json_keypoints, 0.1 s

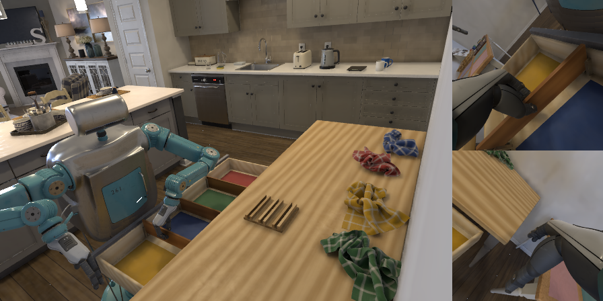R 441 -350 984, 0 0 -100, 100 0 0, 96, tips 15 -12 123, 21 106 124, 4 106 125. L 353 4 815, 1 6 -100, 8 100 6, 3, tips 15 -37 125, 21 -55 125, 3 -54 125. Base. Camera 1173 -566 1616, -56 71 -43, 81 57 -11
{"right": {"points": [441.0, -350.3, 1103.6, 383.0, -350.3, 983.6, 499.0, -350.4, 983.6], "thumb": [15.0, -12.0, 123.1], "index": [21.2, 105.6, 124.3], "middle": [4.0, 106.3, 125.3]}, "left": {"points": [352.2, -2.7, 934.5, 354.0, 15.9, 815.4, 352.2, -6.9, 814.0], "thumb": [14.9, -36.6, 124.8], "index": [21.0, -55.1, 125.2], "middle": [3.4, -53.9, 125.3]}, "base": [0.0, 0.0, 0.000]}

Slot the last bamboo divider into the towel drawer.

{"left": {"points": [352.1, -2.7, 929.5, 353.8, 14.4, 810.3, 352.3, -5.5, 809.1], "thumb": [14.5, -50.7, 120.5], "index": [20.4, -46.8, 122.0], "middle": [4.3, -45.9, 121.3]}, "base": [-0.1, 0.0, 0.000]}
